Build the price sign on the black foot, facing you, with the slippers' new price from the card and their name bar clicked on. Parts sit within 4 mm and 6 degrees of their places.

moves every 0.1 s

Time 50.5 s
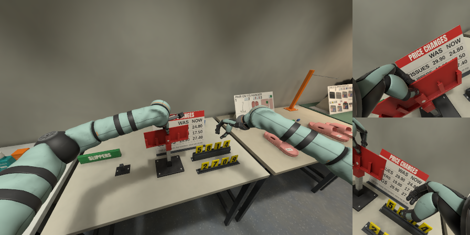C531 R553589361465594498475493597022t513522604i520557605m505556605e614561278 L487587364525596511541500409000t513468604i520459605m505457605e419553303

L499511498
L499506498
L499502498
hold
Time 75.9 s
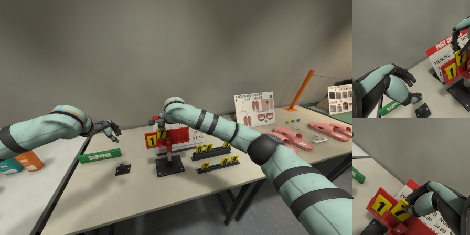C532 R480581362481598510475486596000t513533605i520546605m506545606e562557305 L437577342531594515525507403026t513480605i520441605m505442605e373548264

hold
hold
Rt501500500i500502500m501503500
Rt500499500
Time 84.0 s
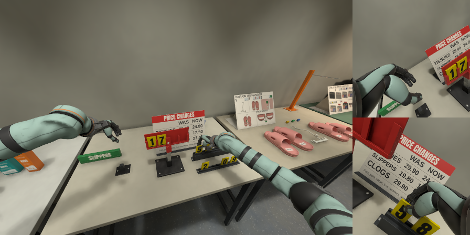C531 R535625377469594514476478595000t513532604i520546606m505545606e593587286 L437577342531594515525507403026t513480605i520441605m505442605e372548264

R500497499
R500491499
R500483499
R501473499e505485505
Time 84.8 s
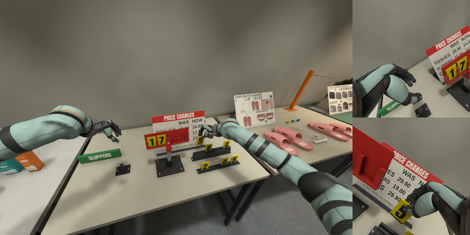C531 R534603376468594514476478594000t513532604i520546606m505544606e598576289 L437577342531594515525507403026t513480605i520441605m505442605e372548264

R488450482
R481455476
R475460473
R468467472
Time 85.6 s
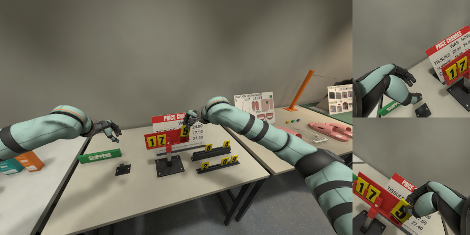C531 R508574358468594514476478594000t513532605i520545606m505544606e590562297 L437577342531594515525507403026t513480605i520441605m505442605e372548264

R469495503
R478499507
R485500508
R493499505
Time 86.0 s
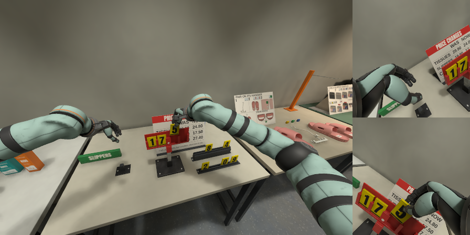C531 R496573361468594513476478595000t513531605i520545605m505544606e580561301 L437577342531594515525507403026t513480605i520441605m505442605e373548264

hold
R501499498
hold
hold
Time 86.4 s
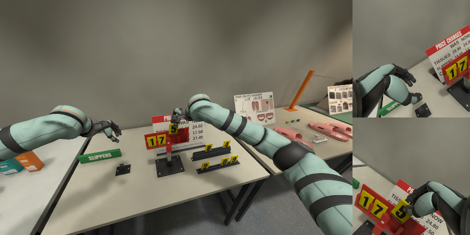C531 R496574361468594514476478594000t513531605i520545605m505544606e580561302 L437577342531594515525507403026t513480605i520441605m505442605e372548264

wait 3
R502498499
Rt499511496m500494497
hold
R502499498
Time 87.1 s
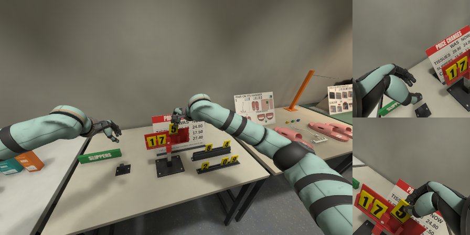C531 R496574362468594514476478594000t512532605i520545605m506544606e580561302 L437577342531594515525507403026t513480605i520441605m505442605e372548264

hold
R501499499500500499500
R500502502499499497500
R499506505498497495500
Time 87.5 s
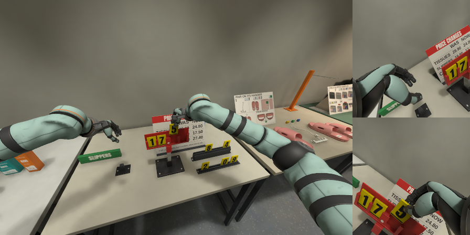C531 R496575362470595513475479594000t512532605i520545605m506544606e579561302 L437577342531594515525507403026t513480605i520441605m505442605e372548264

R499507507498497494500
R499507506498497494500
R500506503
R501505500
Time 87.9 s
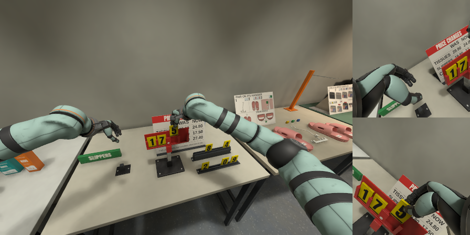C531 R495578365477597509469484594000t512532605i520545605m506544606e576560303 L437577342531594515525507403026t513480605i520441605m505442605e373548264

R502505498500500500500
R502505498
R501502501
R500500503
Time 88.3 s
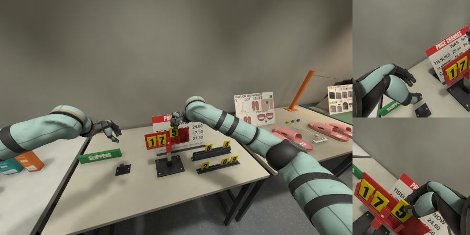C531 R496581365477597509469484594000t512532605i520545605m506544606e575561303 L437577342531594515525507403026t513480605i520441605m505442605e372548264

R499499503
R499499503
hold
hold
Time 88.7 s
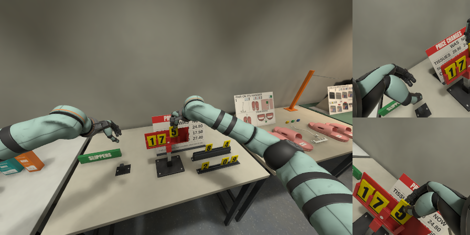C531 R495581367477597509469484594000t512531605i520545605m506543606e574561303 L437577342531594515525507403026t513480605i520441605m505442605e372548264

hold
hold
Rt499500500i500503500m501503500
Rt500501500
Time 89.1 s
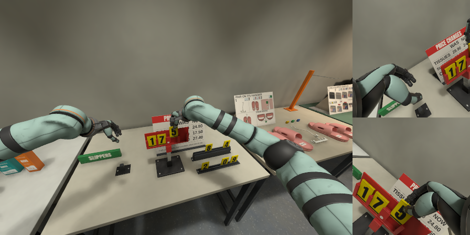C531 R495581367477597509469484594002t512531605i520546605m506544606e574561303 L437577342531594515525507403026t513480605i520441605m505442605e372548264

Rt500501500
Rt500501500i500503500m501503500
hold
Ri500502500m500503500
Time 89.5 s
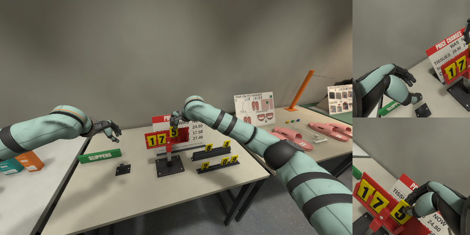C531 R495581367477597509469484594007t512529605i520549605m507548606e574561303 L437577342531594515525507403026t513480605i520441605m505442605e372548264

Ri501502500m500503500
Ri501503500m500503500
Ri501503500m500503500
Ri501504500m500504500
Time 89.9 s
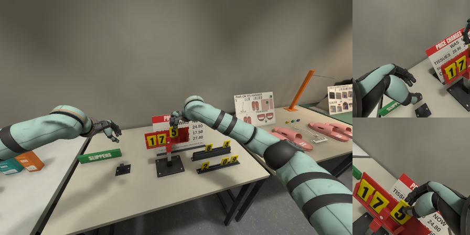C531 R495581367477597509469484594010t512529605i521552605m507551606e574561303 L437577342531594515525507403026t513480605i520441605m505442605e372548264

hold
hold
R501504499
R501510499
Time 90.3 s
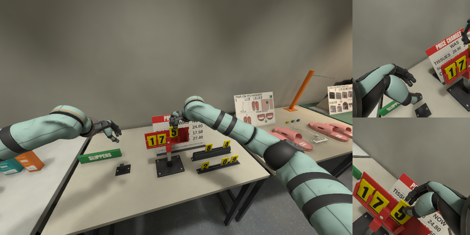C531 R495582367477597509469484594013t512529605i521555605m507554606e574562303 L437577342531594515525507403026t513480605i520441605m505442605e372548264

R501513499
R501514499
R501514499
R501511499t500501499
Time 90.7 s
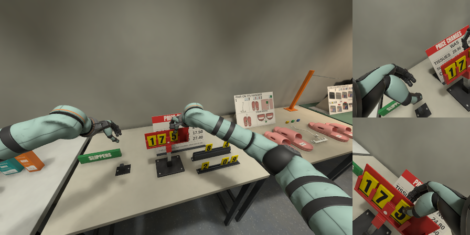C531 R495589367477597509469484594014t512529606i521555605m507554606e574566302 L437577342531594515525507403026t513480605i520441605m505442605e372548264

R501506499t500501500
hold
Rt500501500
hold
Rt501498499i499498500m498499500
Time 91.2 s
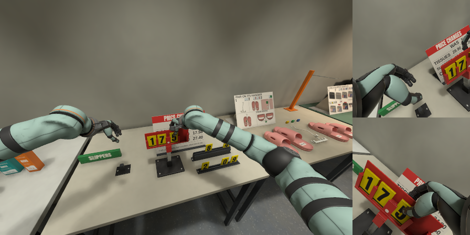C531 R495591367477597509469484594014t512528606i521555605m507554606e575567302 L437577342531594515525507403026t513480605i520441605m505442605e372548264

Rt501493498i499502500m498502499
Rt501493498i499502500
hold
R501497499t500499500m500501500
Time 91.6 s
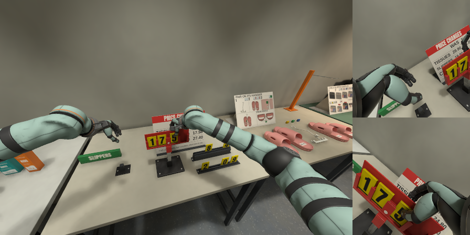C531 R495591367477597509469484594023t513521604i520556605m505556605e575567302 L437577342531594515525507403026t513480605i520441605m505442605e372548264

R501490498
R502481496t500501501
R502471494
R505464493
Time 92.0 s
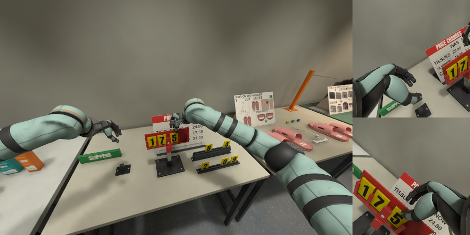C531 R495581365477597509469484594022t513522605i520557605m505556605e575563303 L437577342531594515525507403026t513480605i520441605m505442605e372548264

R516468492500501500500
R529476491
R542490492501501501500
R550505494
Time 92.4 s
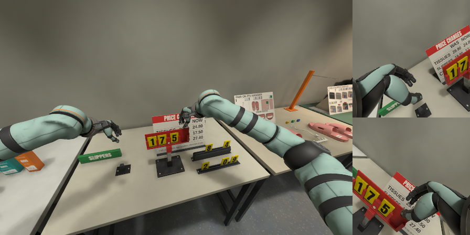C531 R510574362476597511471483594022t513522605i520557605m505556605e586559300 L437577342531594515525507403026t513480605i520441605m505442605e373548264

R551516496500501501500
R548524498
R545528499
R544530500500500501500
